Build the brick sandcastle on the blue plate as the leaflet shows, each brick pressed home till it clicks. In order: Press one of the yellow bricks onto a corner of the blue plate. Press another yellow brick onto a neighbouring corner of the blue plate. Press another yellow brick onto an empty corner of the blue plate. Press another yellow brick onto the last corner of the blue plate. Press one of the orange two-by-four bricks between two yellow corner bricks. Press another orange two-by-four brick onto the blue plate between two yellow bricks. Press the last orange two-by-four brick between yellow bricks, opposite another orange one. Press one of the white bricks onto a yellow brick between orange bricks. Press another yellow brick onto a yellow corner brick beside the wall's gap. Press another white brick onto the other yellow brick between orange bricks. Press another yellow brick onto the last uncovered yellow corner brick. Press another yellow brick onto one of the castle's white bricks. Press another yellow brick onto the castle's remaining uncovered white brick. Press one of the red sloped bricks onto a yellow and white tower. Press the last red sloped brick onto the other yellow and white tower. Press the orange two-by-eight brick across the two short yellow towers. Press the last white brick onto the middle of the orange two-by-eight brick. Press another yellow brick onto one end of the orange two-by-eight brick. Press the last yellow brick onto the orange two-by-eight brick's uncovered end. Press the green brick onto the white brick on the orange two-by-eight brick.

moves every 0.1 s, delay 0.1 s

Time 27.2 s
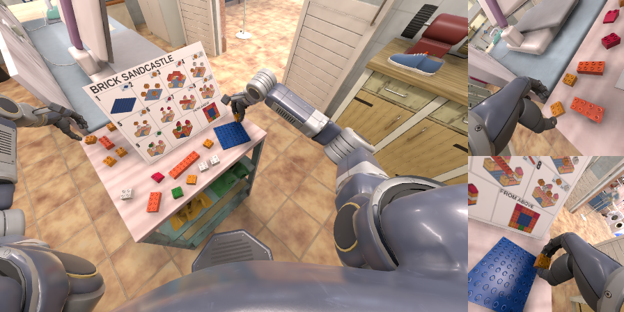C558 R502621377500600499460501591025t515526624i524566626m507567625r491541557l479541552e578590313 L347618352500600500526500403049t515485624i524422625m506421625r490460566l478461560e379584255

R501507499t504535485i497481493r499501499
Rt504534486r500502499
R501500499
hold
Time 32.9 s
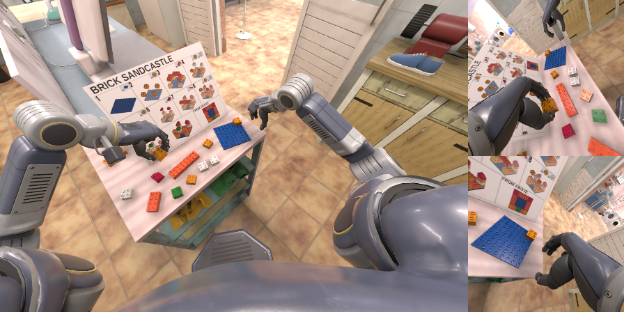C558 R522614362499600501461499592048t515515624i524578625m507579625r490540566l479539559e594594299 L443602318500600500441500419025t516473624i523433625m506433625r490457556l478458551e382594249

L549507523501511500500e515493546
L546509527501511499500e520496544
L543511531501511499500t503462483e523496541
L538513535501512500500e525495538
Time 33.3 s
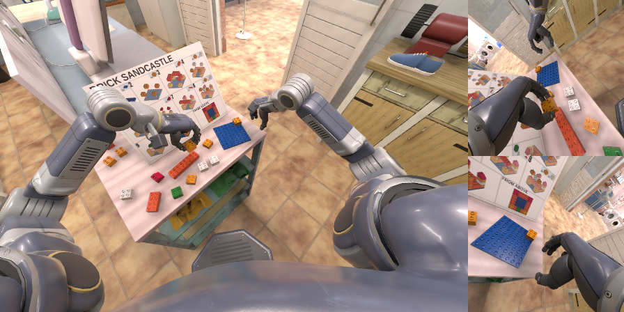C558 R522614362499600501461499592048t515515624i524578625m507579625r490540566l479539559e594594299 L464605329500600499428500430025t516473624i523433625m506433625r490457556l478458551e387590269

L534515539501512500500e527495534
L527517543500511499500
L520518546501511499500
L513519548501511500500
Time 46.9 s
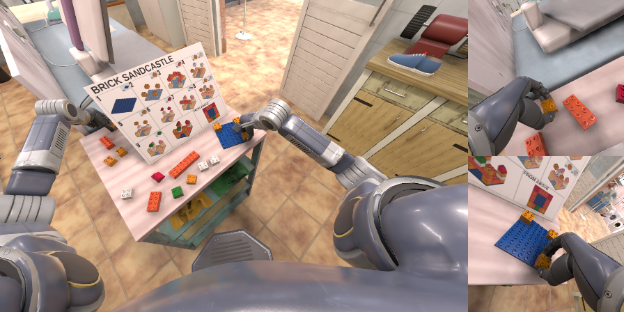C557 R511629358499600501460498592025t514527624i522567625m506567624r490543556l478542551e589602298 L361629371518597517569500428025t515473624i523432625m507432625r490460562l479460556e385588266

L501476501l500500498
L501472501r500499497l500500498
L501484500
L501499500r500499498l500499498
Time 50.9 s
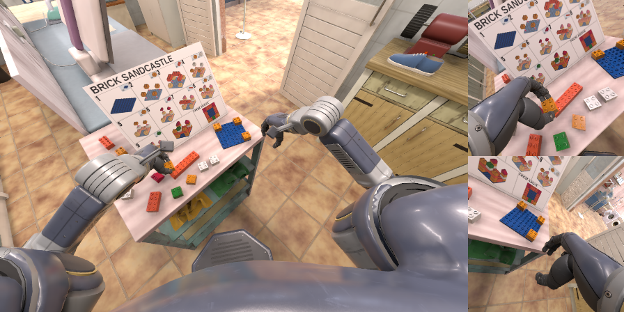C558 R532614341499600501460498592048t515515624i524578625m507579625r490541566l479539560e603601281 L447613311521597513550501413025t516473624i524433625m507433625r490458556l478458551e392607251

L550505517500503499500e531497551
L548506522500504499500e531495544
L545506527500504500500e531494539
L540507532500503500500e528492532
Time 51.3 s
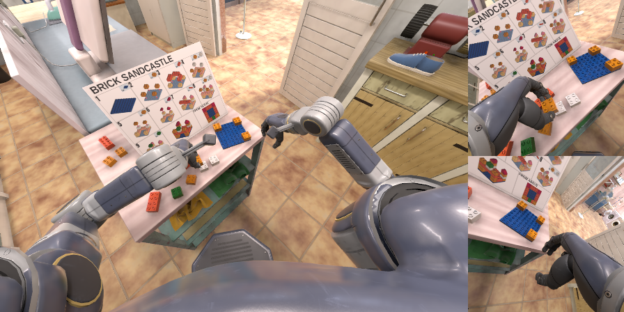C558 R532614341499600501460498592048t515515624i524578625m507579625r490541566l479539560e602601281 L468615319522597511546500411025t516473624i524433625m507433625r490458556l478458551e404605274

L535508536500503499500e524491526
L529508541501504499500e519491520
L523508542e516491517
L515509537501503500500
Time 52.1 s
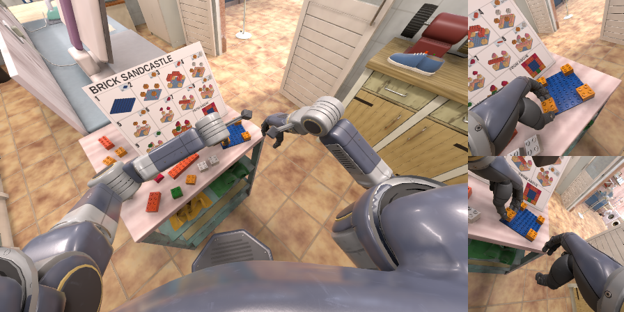C558 R532614341498600501460498592048t515515624i524578625m507579625r490541566l479539560e602601281 L489623347522597510540500408025t516473624i524433625m507433625r490458556l478458551e419600290

hold
hold
hold
hold
R499499499 L498499498
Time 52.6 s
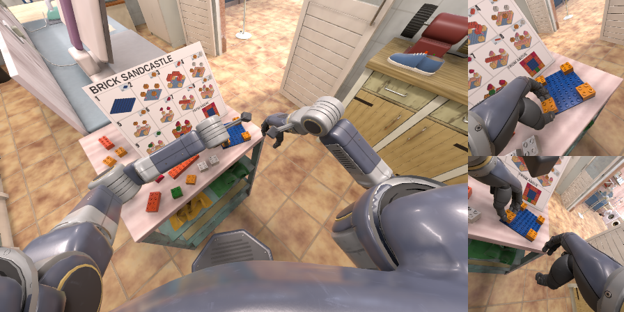C558 R532614341498600501460498592048t515515624i524578625m507579625r490541566l479539560e602601281 L489625348522597510540500408025t516473624i524433625m507433625r490458556l478458551e419601289

R498499499
L498500498
hold
hold
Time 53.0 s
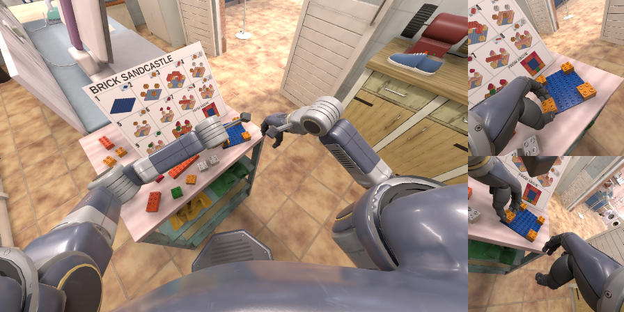C558 R532614341498600501460498592048t515515624i524578625m507579625r490541566l479539560e602601281 L488625347522597510540500408025t516473624i524433625m507433625r490458556l478458551e419601289

hold
L501501499
L501504499
L500506500500500499500
L499505500
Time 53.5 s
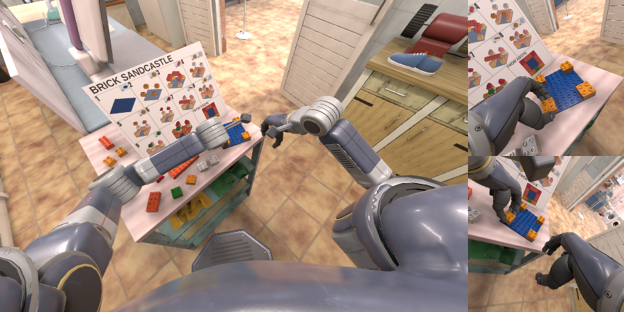C558 R532614341498600501460498592048t515515624i524578625m507579625r490541566l479539560e602600281 L489626347522597510540500408025t516473624i524433625m507433625r490458556l478458551e419601288

L500503498
L501501496
L499500499
L497501503
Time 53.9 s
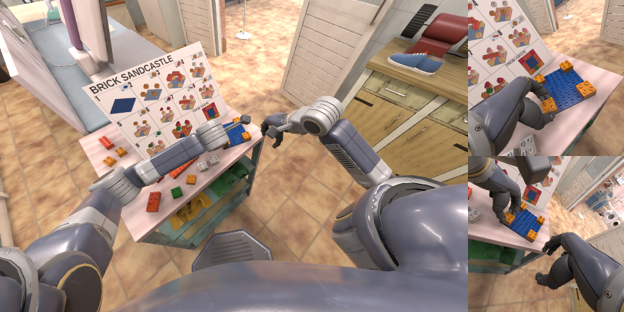C558 R532614341498600501460498592048t515515624i524578625m507579625r490541566l479539560e602601281 L489627347523597510540500408025t516473624i524433625m507433625r490458556l478458551e419602288

L497505502
L499509499e498500498
L500512498
L500513498
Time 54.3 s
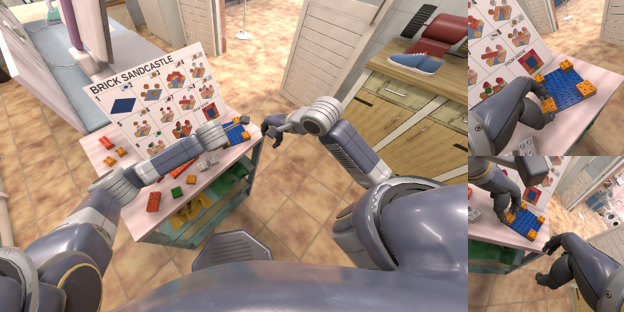C558 R532614341498600501460498592048t515515624i524578625m507579625r490541566l479539560e602601282 L488628348523597511540501408025t516473624i524433625m507433625r490458556l478458551e418602288

hold
hold
hold
L499506499499500500500t501479494i499510498m499510497
L498500499500500500500t500499500i500500501m500501500
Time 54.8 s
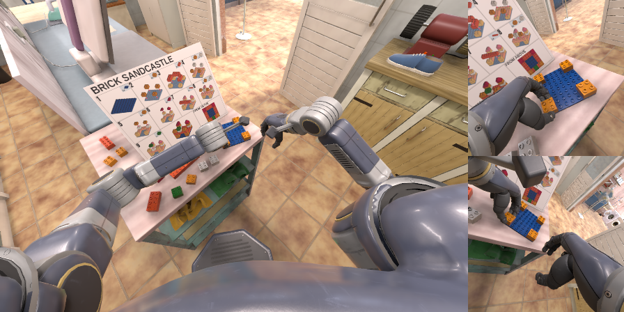C557 R531614342498600501460498592048t515515624i524578625m507579625r490541566l479539560e602601282 L488628349524596512539501408025t516473624i524433625m507433625r490458556l478458551e418603288

L498499499t500501500i500499500m500499500
Lt500502500i500497500m500497500
Lt500502499i500496499m500496499
L500498498t500508500i500492500m500492500r500501502l500501501
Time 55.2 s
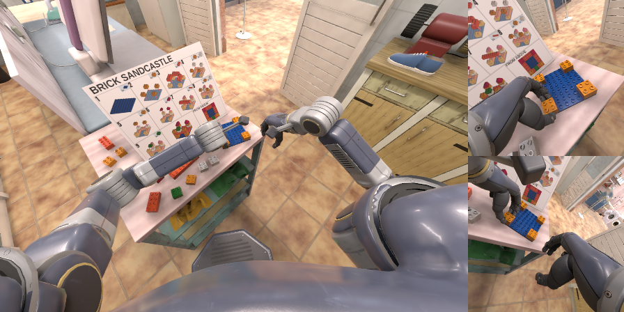C558 R532614341498600501460498592048t515515624i524578625m507579625r490541566l479539560e602601281 L488628348524596511539501408031t516476624i524430625m507431625r490458556l478458551e417603287

L500491499t499508500i500494500m500491500r501503503l500500503
L499484497t499505500i500497500m499495500r500501506l500501503
L498479483501503501500t499501500m499499500r500501504l501502506
R498500498 L496477467501506501500t499502500i500498500m499499500r500500503e489497497
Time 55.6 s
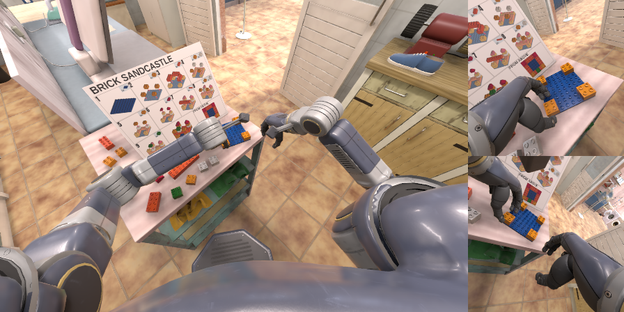C558 R532614341498600501460498592048t515515624i524578625m507579625r490541566l479539560e602601281 L488623347524596512539501408045t516483624i524424625m507423625r490460560l478459554e418602288

R493499495500498500500 L490477457501508501500r500500502l500500503e483498493
R485499491500495500500 L484478453501509502500r500500502l500500502e481500489
R472499485500491500500 L479479454501509502500r500500502e478500485
R461499479500487500500 L474480457501510502500r500500502
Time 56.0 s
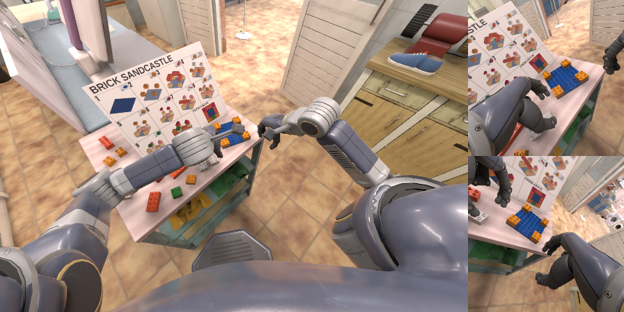C558 R527614339498600501455498589048t515515624i524578625m507579625r490541566l479539560e601601283 L483613329523597511528504404048t515485624i524422625m506422625r490460563l478460558e411601285

R456499476500485500500 L467481461500510503500r500500502
R454499475500484500500 L463482464500509503500l501500501
R453498475501483500500e478494531 L459484468500509502500e465501457
R453498474501484500500e475492533 L455486471500510502500e464502445
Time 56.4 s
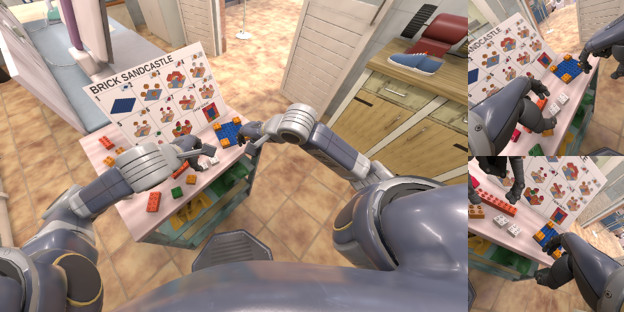C558 R508614328498600501436499577048t515515624i524578625m507579625r490541566l479539560e595600293 L469605312521597509514506401048t515485624i524422625m506422625r490460566l479461560e400601274

R453498474500484500500e470493532 L452488476501510502500e471504433
R453498475500484500500e465494530 L451490480501509502500e482507427
R453498475500484500500e463493527 L450491484500509503500
R454498475500484500500e461493525 L448493488500509503500
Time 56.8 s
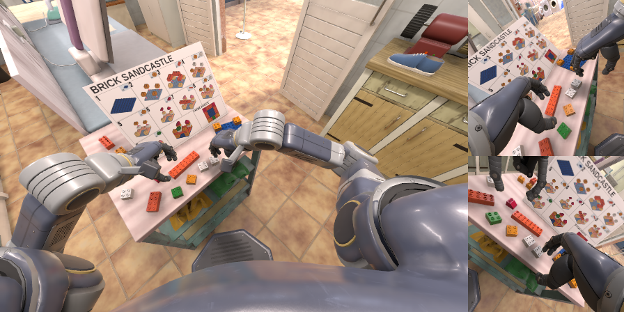C558 R488613318499600501419499559048t515515624i524579625m507579625r490541566l479539560e582597307 L449601303519598508500508400048t515485624i524422625m506422625r490460566l479461560e388603246

R454498475500484500500e459492522 L447495492500509503500
R454499475500484500500e458492519 L447496496500509503500
R454499475500483500500e457492515 L447498500500510503500
R454500475500483501500e457492511 L447500503501510503500
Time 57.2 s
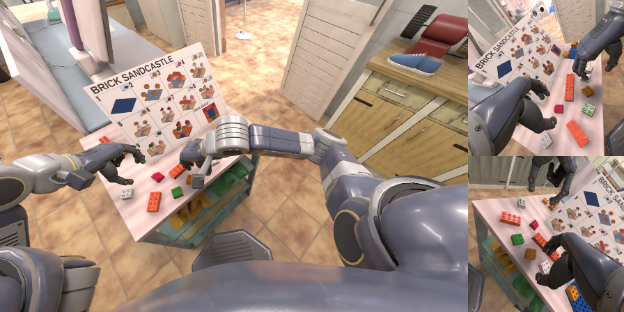C558 R468613307500600500407500537048t515515624i524579625m507579625r490541566l479539560e564593317 L425599300516599505486508401048t515485624i524422625m506422625r490460566l479461560e389605224

R454500475500484501500e457492507 L448501506501509503500
R455501475500484500500e456492504 L449502509500509503500
R456503475500484500500e457492501 L451504514500509504500
R458505476500485501500e460494497 L452506518500509504500
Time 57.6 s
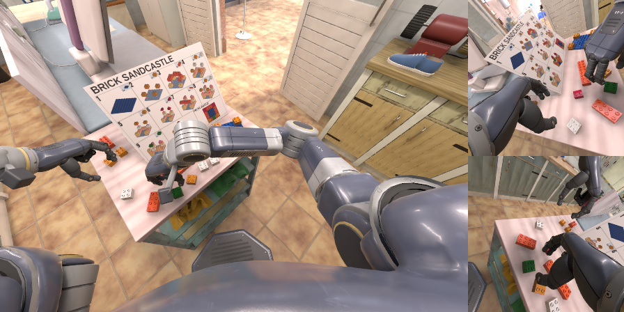C558 R447613296500600500401500513048t515515624i524579625m507579625r490541566l479539560e544589321 L402600303513599504472507404048t515485624i524422625m506422625r490460566l479461560e388603220

R464507480499487501500e468496495 L454508522500509503500
R473509485499490501500 L457509526500509503500
R485510491500493501500 L460511530500509504500
R495510496 L464513534500509504500
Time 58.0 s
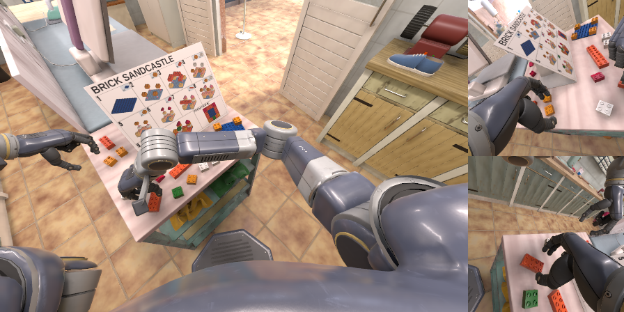C558 R433617288500600500400500495048t515515624i524579625m507579625r490541566l479539560e530587319 L382604314510600502459506409048t515485624i524422625m506422625r490460566l479461560e383596227

R500506499500499500500 L469515539501509504500
L474516542501509504500
L481518544500509504500
L487518544500508504500
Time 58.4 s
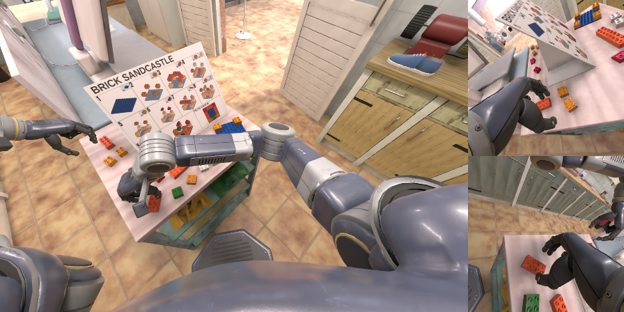C558 R432619288501600500400501493048t515515624i524579625m507579625r490541566l479539560e528588318 L368611331505600501446504416048t515485624i524422625m506422625r490460566l479461560e378588243

L493516539500507504500e504481541
L497513532500506504500
L500509521
L501507511500502502500
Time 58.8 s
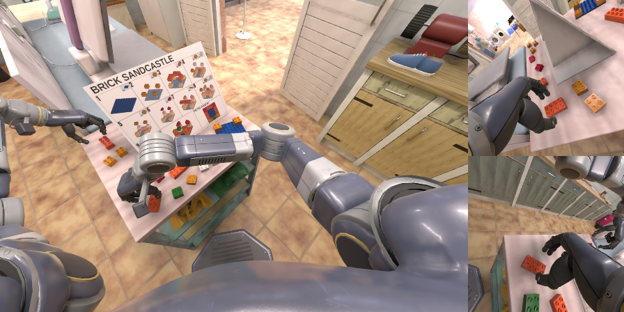C558 R432619287500600500400500493048t515515624i524579625m507579625r490541566l479539560e528588317 L365617347501600500438500422048t515485624i524422625m506422625r490460566l479461560e380580260

L501503503
L502500500
hold
hold
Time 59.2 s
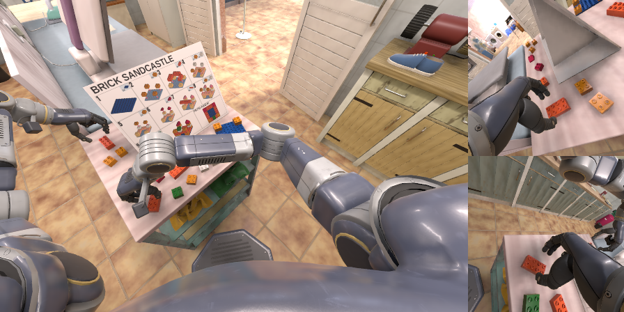C558 R432619287500600500400500493048t515515624i524579625m507579625r490541566l479539560e528588318 L365619349500600500437500423048t515485624i524422625m506422625r490460566l479461560e381579264

L501499499
hold
R502500499
hold
R502499500
R502499500
hold
R501501499
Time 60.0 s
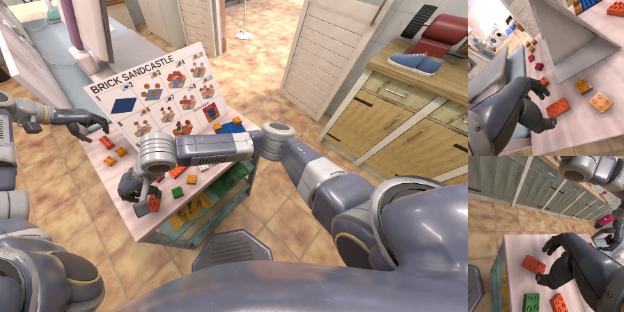C558 R432619288500600500400500493048t515515624i524579625m507579625r490541566l479539560e529588318 L364619349500600500437500422048t515485624i524422625m506422625r490460566l479461560e381579264

R501509498
R502518497500501500500t500503500i500497500m500497500
R502521498t501507500
R502519499t500503500i500497500
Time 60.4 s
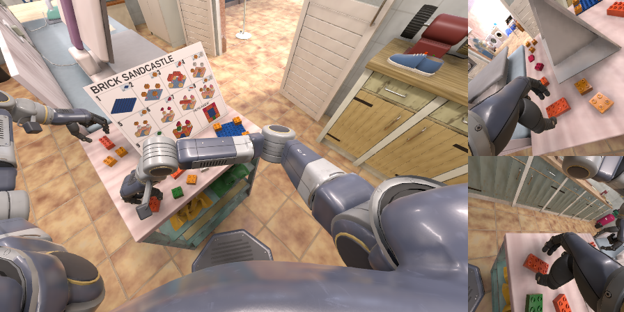C558 R433623287501600500400501494047t515516624i524578625m507578625r490541566l479539560e529590317 L365619349500600500437500422048t515485624i524422625m506422625r490460566l479461560e381579264

R502514499t500509500i500490500m500491500
R501508499t500510500i500488500m500489500
R501503499t500510500i500488500m500489500
R501501499t500499500i500499500m500499500
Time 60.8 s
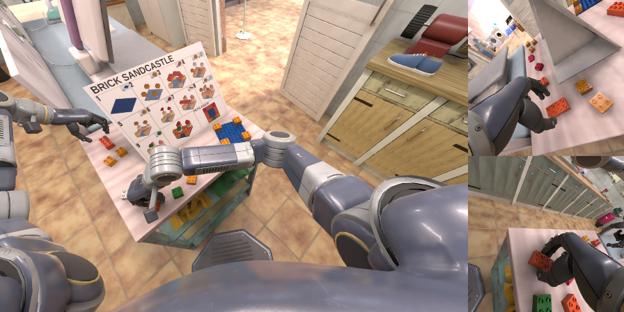C558 R433629287501600499400500494030t515524624i524569625m507570625r490541566l479539560e531594315 L364619349500600500437500422048t515485624i524422625m506422625r490460566l479461560e381579264

Rt501514496i499493498m499495498r500500499l500501499
Rt503530489i498486495m499488494r500500497l501500497
Rt505540482i497480493m499482492
R501499499r500500497l501501497
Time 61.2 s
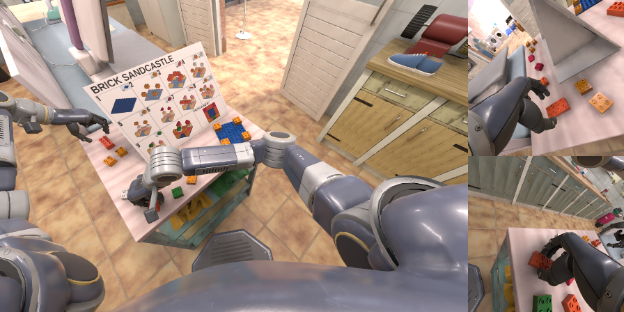C558 R433630287500600499400500494026t515526624i524567625m506568625r490541565l479539558e531594315 L364619349500600500437500422048t515485624i524422625m506422625r490460566l479461560e381579264

R501492499t505539482i497479492m499481492r500500497l501501497
R502484501500501501500t505539483i497478492e499490505
R509476512500507501500r500500497l500500498
R518472524500513500500
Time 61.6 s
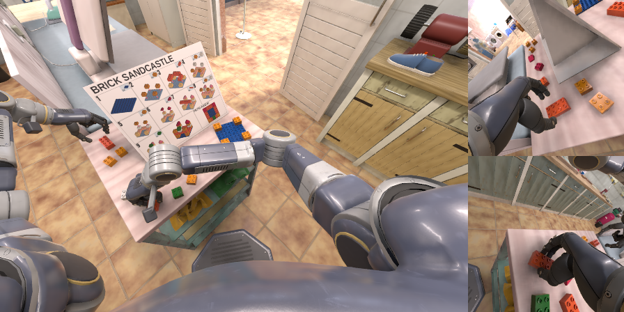C558 R433627287500600499400500495025t515527624i524567625m506567625r490540561l479540555e531592316 L364619349500600500437500422048t515485624i524422625m506422625r490460566l479461560e381579264

R525476534500516500500r500501497l500500498
R529483540501516500500
R530488543500517500500
R530490543500517500500t505538483i496479492r499501498l500501499e529497504
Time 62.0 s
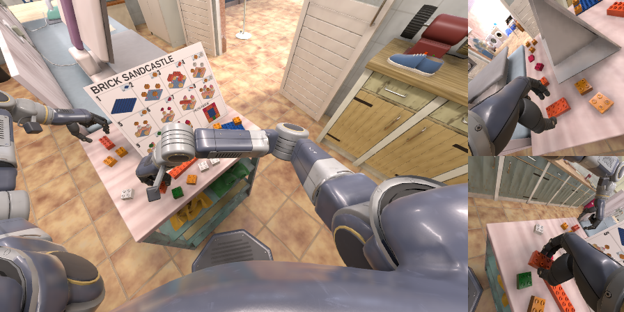C558 R442617301500600500401500516025t515527624i524566625m506567625r491541558l479540553e540590319 L365619349500600500437500422048t515485624i524422625m506422625r490460566l479461560e381579264

R531492543500517499500e528496503
R531493543500516499500e526497501
R530494543500516500500r500501499l500501499e525499499
R531496544501517500500e523499498
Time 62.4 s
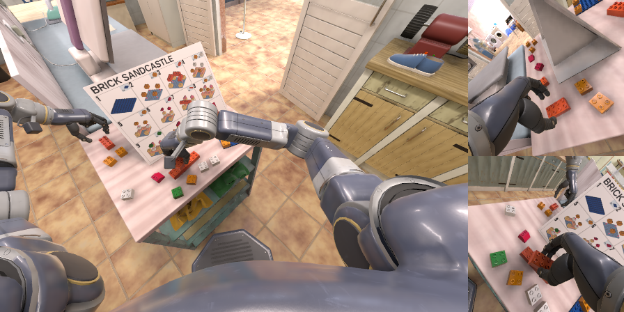C558 R455613321500600499409500541025t515527624i522567625m506567625r490542556l478541552e552589320 L364619349500600500437500422048t515485624i524422625m506422625r490460566l479461560e381579264

R531497544501517500500e521499498
R531497544500517500500
R531498544500517500500
R531500543500517499500t504539482i498478492
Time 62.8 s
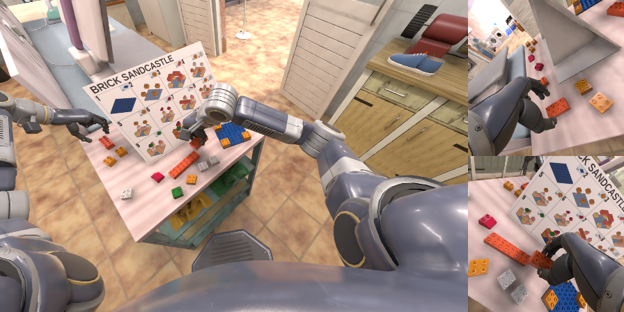C558 R468612340499600499422500563025t515527624i522567625m505567625r490543556l478542551e562589319 L364619349500600500437500422048t515485624i524422625m506422625r490460566l479461560e381579264

R531501543500517499500
R531502544501517500500e511495499
R530504543501516500500
R529508540501516500500
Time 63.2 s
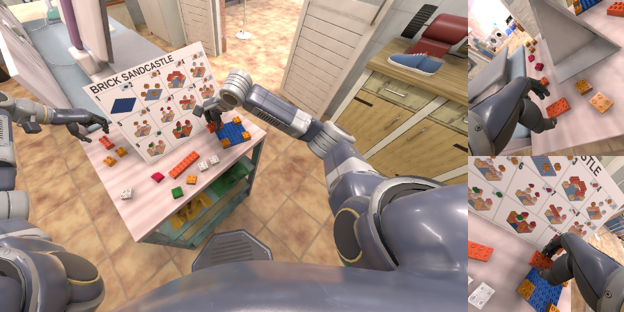C558 R481613360500600499441500580025t515527624i522567625m506567625r490543556l478542551e568588318 L364619349500600500437500422048t515485624i524422625m506422625r490460566l479461560e381579264

R523513531500513500500
R516517521500510500500
R508516510
R502512502
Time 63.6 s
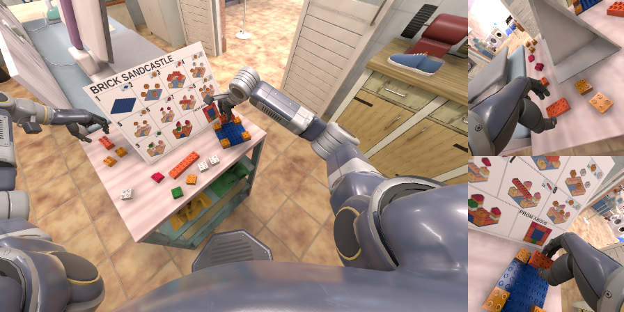C558 R490618374500600499458501591025t515527624i522567625m506567625r490543556l478542551e569589317 L364619348500600500437500422048t515485624i524422625m506422625r490460566l479461560e381579264

R501506499501500500500
hold
hold
R500502499500501500500
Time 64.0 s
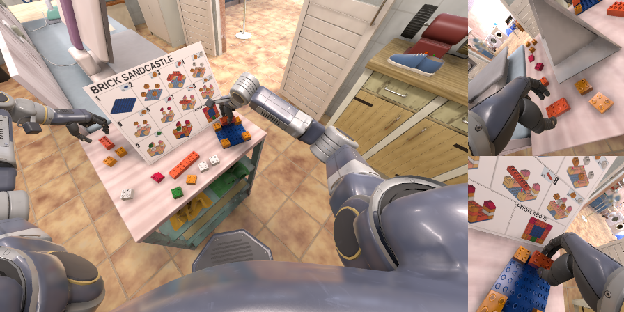C558 R491622375500600500459500591025t515527624i522567625m506567625r490543556l478542551e570591316 L364619348500600500437500422048t515485624i524422625m506422625r490460566l479461560e381579264

R500505499
R499505498500501500500
R499502498
R498500498
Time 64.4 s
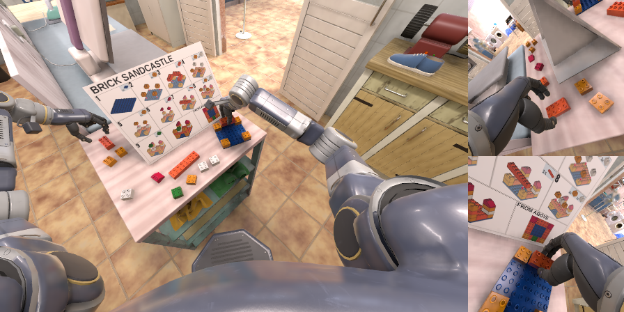C558 R490623375500600500460500592025t515527624i522567625m506567625r490543556l478542551e569592316 L364619348500600500437500422048t515485624i524422625m506422625r490460566l479461560e381579264

R498500498
R499500498500499500500
R500500498500498500500
R501500499500501501500
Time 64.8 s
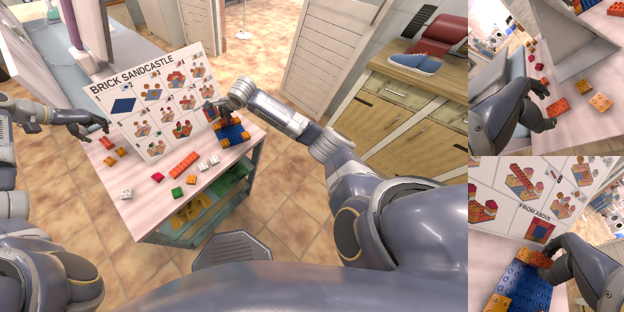C558 R489624374500600500460500592025t514527624i522567625m506567625r490543556l478542551e568592316 L364619348500600500437500422048t515485624i524422625m506422625r490460566l479461560e381579264

R502501500500504501500
R503502500500502500500t503539482
R503503500500499500500
R503502500e503498500
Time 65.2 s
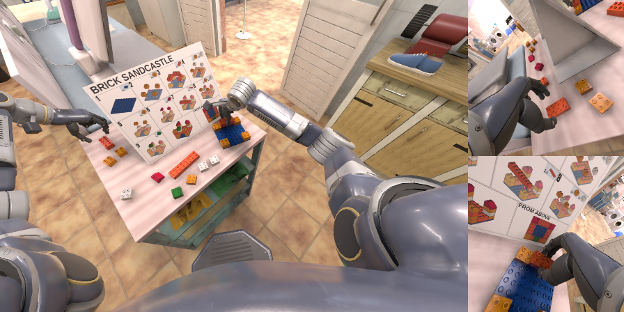C558 R489624374500600500462500592025t514527624i522567625m506567625r490543556l478542551e568593315 L364619348500600500437500422048t515485624i524422625m506422625r490460566l479461560e381579264

hold
hold
hold
R501502499501501500500 L502508499
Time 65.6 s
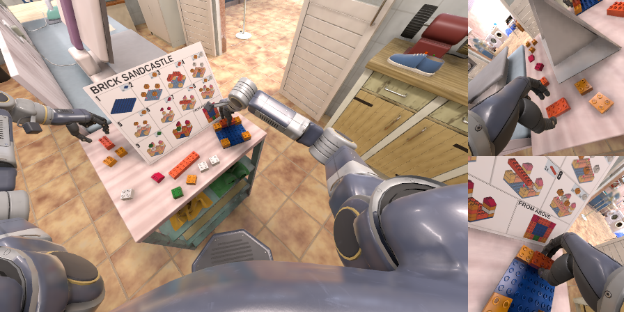C558 R490625375500600500461500592025t513527624i522567625m506567625r490543556l478542551e569592315 L364619348500600500437500422048t515485624i524422625m506422625r490460566l479461560e381579264

R501504499 L503517499t500497500i500502500m500502500
R501506499500501500500 L503521499t500493500i499503500l500500499
R501505500 L502519499t500497500i500503500l500501500
R501503498 L502513499t500490500i500510500m500509500l500501500
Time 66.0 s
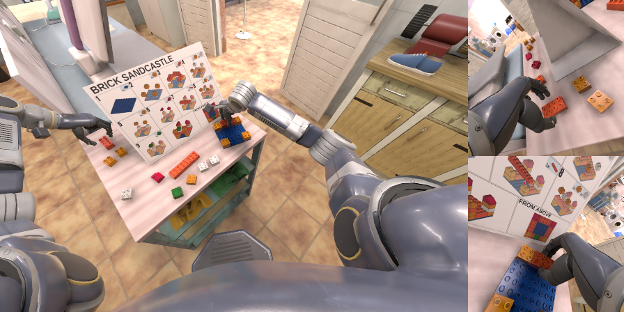C558 R490627375500600500462500592025t513527624i522566625m506567625r490543556l478542551e569593315 L365625349500600500437500422044t515483624i524424625m506423625r490460566l479461560e382582264

R502502497 L502507500t500490500i500512500m500511501
R501501499 L502503500t500490500i500512500m500511500
R500502502t506538483 Lt500499500i500501500m500501500l500499500
R500506502 Lt502484495i499507497m500504497r500500499l500499498
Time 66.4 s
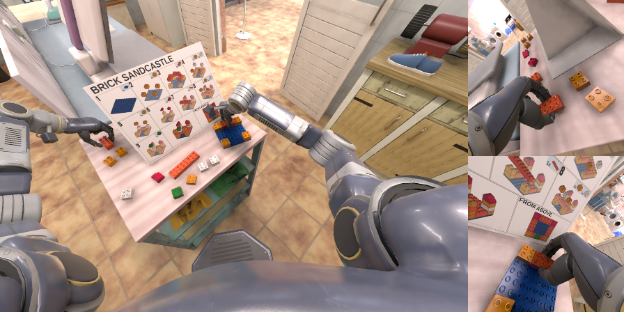C558 R490627375499600500462500593025t513527624i522566625m506567625r490543556l478542551e569594315 L365629349500600500437500422028t515476625i524433626m506432626r490460566l479462560e383584264

R501510500 Lt504468488i498514495m500511494r500500497l501500497
R501514498 L501500499t505461482i497520493m499517492l501500497
R502518498 L501498500t504463484r500500497l501499497
R502517498 L501492501t505462483i497523492m499519492r500500497l501500497
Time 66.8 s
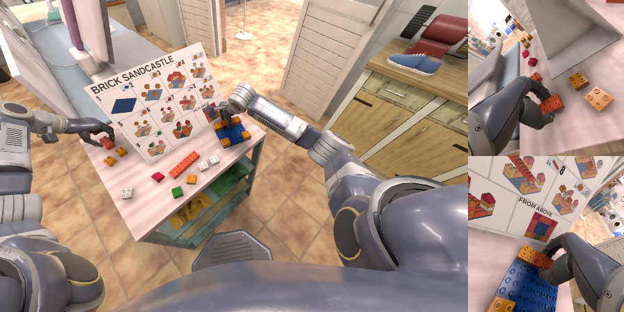C558 R490628376499600501462499593025t513527624i522566625m505567624r490543556l478542551e569595315 L365630349500600500437500422026t515473624i524432625m506432624r490460563l479461557e383584265

L501485501i497523492l500500498
L501476501r500500497l500500498
L500472501
L501484500r500499497l500499498
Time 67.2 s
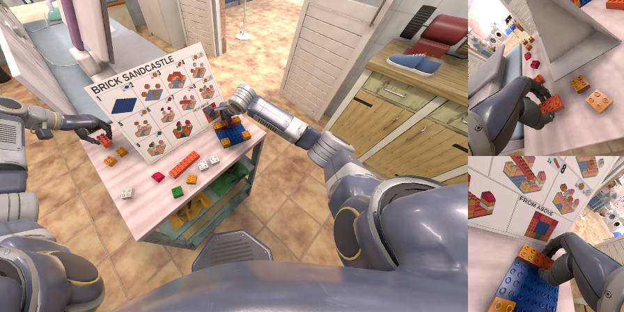C557 R490629376499600501462498593025t513527624i522566625m505567624r490543556l478542551e569595315 L365624349500600500437500422025t515473624i524433625m506432624r490460560l479461554e382582265

L501500500
hold
L501502501r500499499l500499499
L501500501
